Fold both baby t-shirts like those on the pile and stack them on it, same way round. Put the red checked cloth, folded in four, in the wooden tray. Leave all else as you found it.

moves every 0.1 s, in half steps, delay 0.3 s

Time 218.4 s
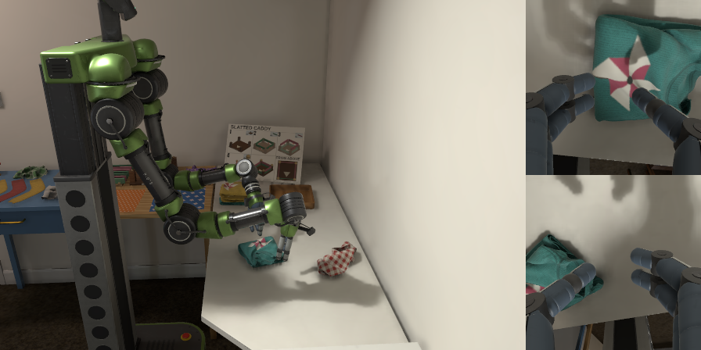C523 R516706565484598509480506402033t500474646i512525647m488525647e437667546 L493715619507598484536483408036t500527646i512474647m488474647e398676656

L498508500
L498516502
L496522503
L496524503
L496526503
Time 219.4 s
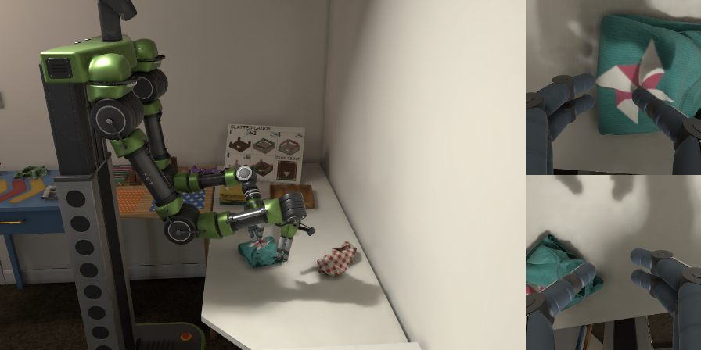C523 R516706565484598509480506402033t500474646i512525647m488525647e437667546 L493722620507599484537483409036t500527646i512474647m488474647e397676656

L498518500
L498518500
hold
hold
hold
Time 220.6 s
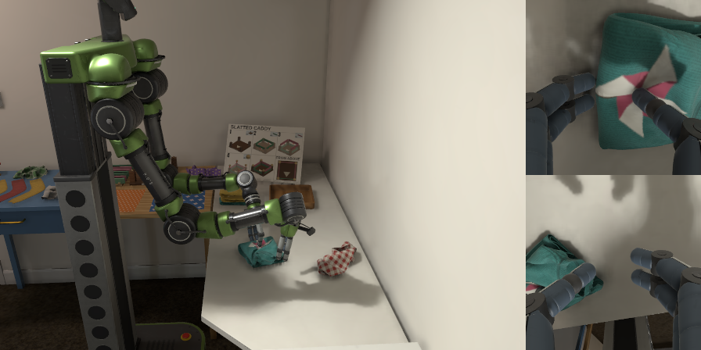C523 R516706565484598509480506402033t500474646i512525647m488525647e437667546 L493727620507598483536482409036t500527646i512474647m488474647e397676656

L500508498
L500508498
hold
L498506500
Lt500499500
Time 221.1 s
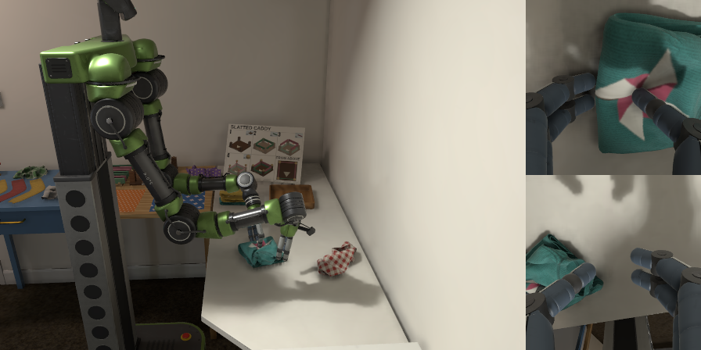C523 R516706566484598509480506402033t500474646i512525647m488525647e437667546 L493729620507598484537482409035t500527646i512475646m488475646e397676656

L498506498t500496499i500502500m500502500
L499504496t500491497i500506499m500506499
Lt500483494i500513497m500513497
L499504496t500476490i500519494m500519494
L499502496t500477490i500518494m500518494
L499502494t500485494i500513496m500513496
L499504494t500493499i500508498m500506499
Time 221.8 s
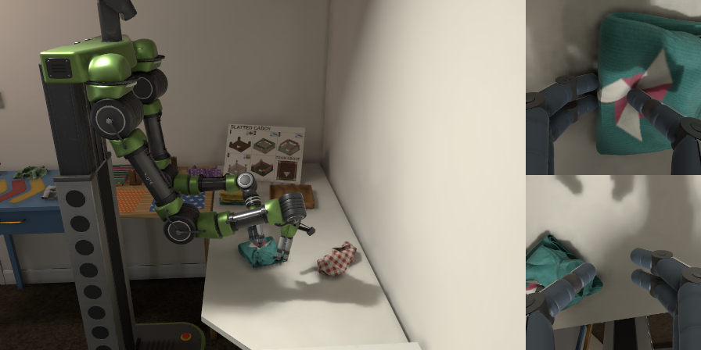C523 R516706565484598509480506402033t500474646i512525647m488525647e437667546 L493729619506598484537483409022t500519643i512480645m488480645e397676656

L501506494t500496500i500507499m500504500
L501508494t500496500
L501508494t500495499m500505499
L501508494
L499506494t500492497i500510497m500508497
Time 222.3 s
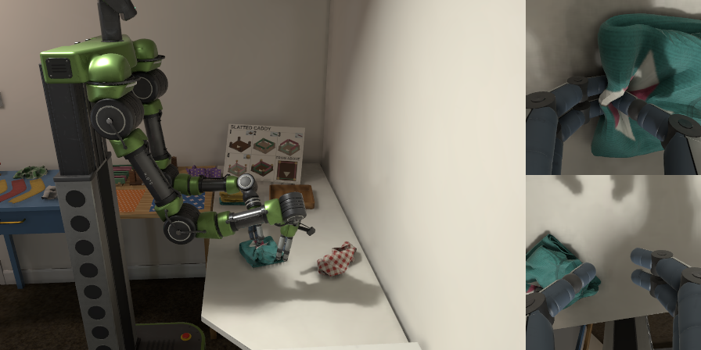C523 R516706565484598509480506402033t500474646i512525647m488525647e437667546 L493730618506598483537482409000t500506640i512488644m488491643e398676656

L499506494t500488495i500513496m500511496
L499504494t500486493i500515495m500513495
L499504494t500484491i500517493m500515493
L499504494t500483491i500518493m500516493
L501504494t500483490
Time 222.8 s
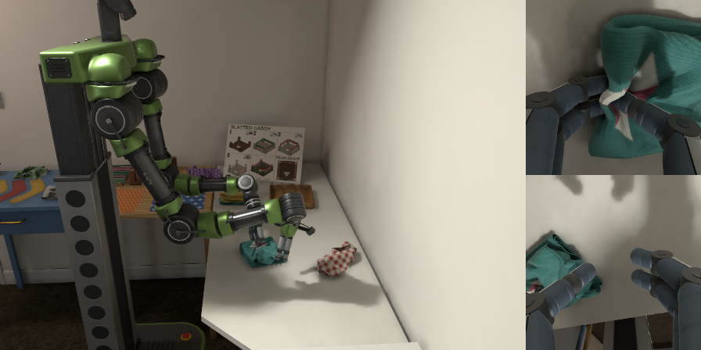C523 R516706566484598509480506402033t500474646i512525647m488525647e437667546 L494730617507598483537482409000t500506641i512489644m488491644e398676656

hold
L499506496t500482490i500518492
hold
L498504498
hold
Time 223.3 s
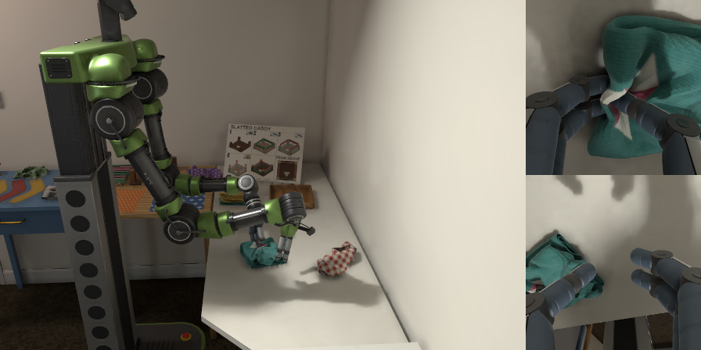C523 R516706566484598509480506402033t500474646i512525647m488525647e437667546 L494730616507598483536482409000t500506641i512490644m488492644e399676656

hold
L500494498496500499500
L500490498492500497500
L499480496487500496500
L499472496485502494500
L499466494483502494500
L499464494481500493500
L501458494477500491500
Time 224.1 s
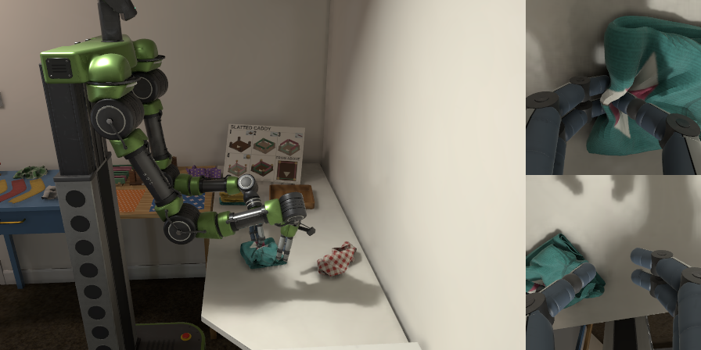C523 R516706565484598509480506402033t500474646i512525647m488525647e437667546 L494729615508598480536479409000t500506641i512490644m488492644e398676656

L503454493475500491500
L503450493474500490500
L503448493474500490500
L503444492474498490500
L503440492474496490500
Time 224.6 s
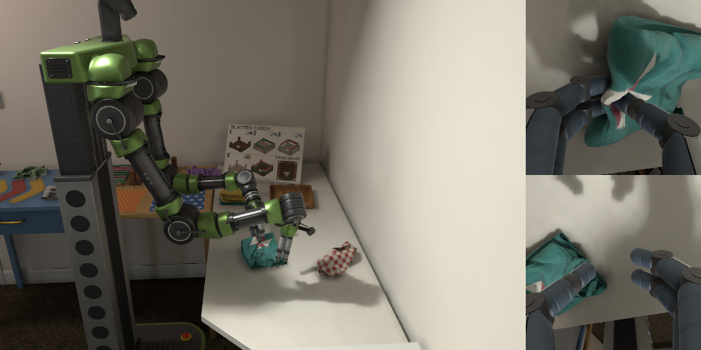C523 R516706565484598509480506402033t500474646i512525647m488525647e437667546 L495721614513593467534464413000t500506641i512490644m488492644e396676657

L505436493476496489500i500518492
L505434493477496491500
L505432493477494491500
L503430495476494489500m500516492
L501432496476492489500
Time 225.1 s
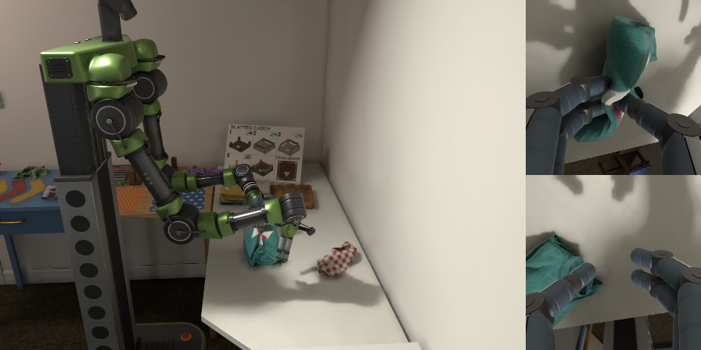C523 R516706565484598509480506402033t500474646i512525647m488525647e437667546 L496710612520585451532447421000t500506641i512490644m488492644e393676657

L500432500478492489500
L497432507483486492500
L496432517487482494500
L494432527491478495500
L491438536493478495500
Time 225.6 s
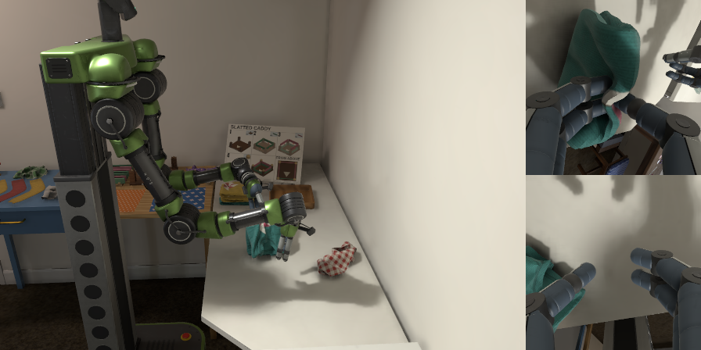C523 R516706565484598509480506402033t500474646i512525647m488525647e437667546 L497696611528575439532433432000t500506641i512491644m488493644e390676657

L492444542493478495500
L490452544493478495500
L492460544495478497500
L490468546498476498500
L492474546500476500500
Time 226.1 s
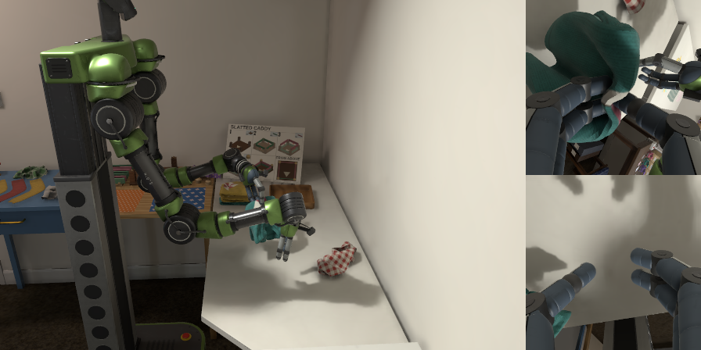C523 R516706565484598509480506402033t500474646i512525647m488525647e437667546 L497683616539569439538428442000t500506641i512491644m488493644e384676657

L491478548500478500500
L491482548500480500500
L490486546500482500500
L492488544500482500500
L494490541500484500500
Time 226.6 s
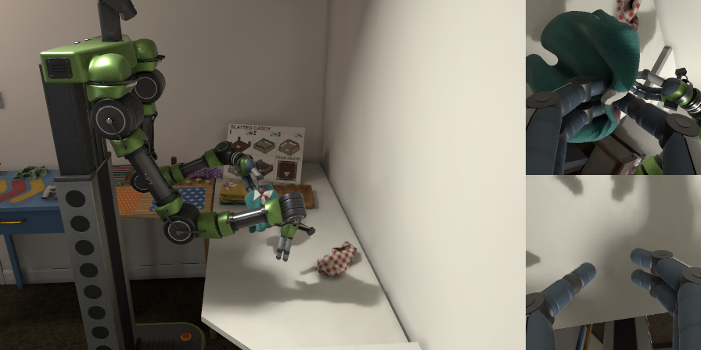C523 R516706566484598509480506402033t500474646i512525647m488525647e437667546 L496676625549568445545426450000t500506641i512491644m488493644e377675656

L493494537500486500500
L493496533500488500500
L493498523
hold
hold
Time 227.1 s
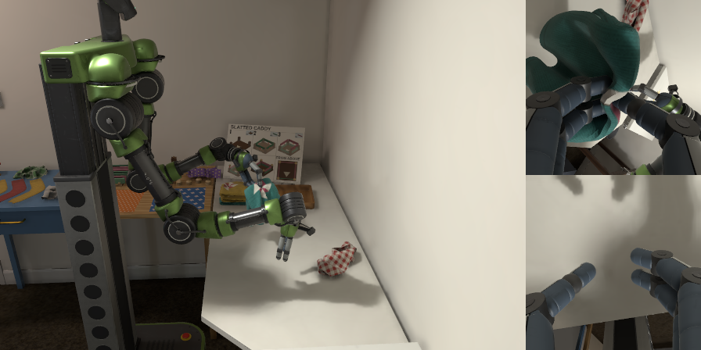C523 R516706566484598509480506402033t500474646i512525647m488525647e437667546 L495674634555568451551426456000t500506641i512491644m488493644e373674654

hold
hold
hold
hold
hold
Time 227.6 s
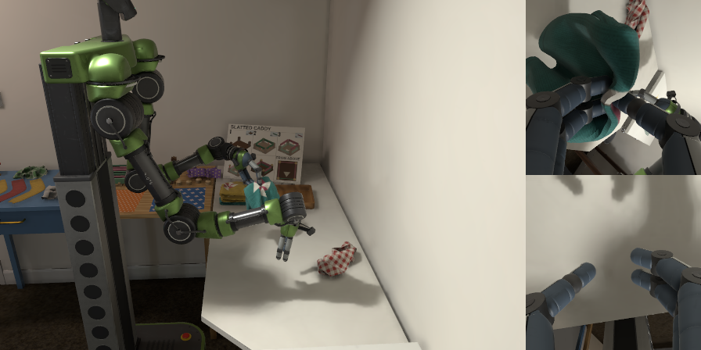C523 R516706566484598509480506402033t500474646i512525647m488525647e437667546 L494674637557568453553426458000t500506641i512491644m488493644e372674653

hold
hold
hold
hold
hold
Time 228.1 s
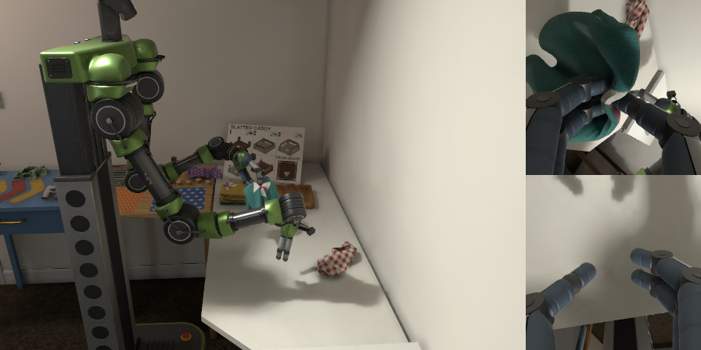C523 R516706566484598509480506402033t500474646i512525647m488525647e437667546 L494674637557568453553426458000t500506641i512491644m488493644e372674653

hold
hold
hold
hold
hold
